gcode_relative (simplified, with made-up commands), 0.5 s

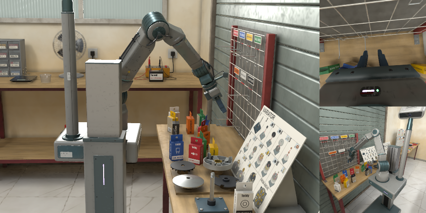R 169 -519 183, 4 -50 -86, -100 -8 0, 30. Base. Camera -1767 -249 674, 97 2 -24, 2 -100 1

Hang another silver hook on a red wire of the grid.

G91 G1 X31.6 Y-22.9 Z-40.8
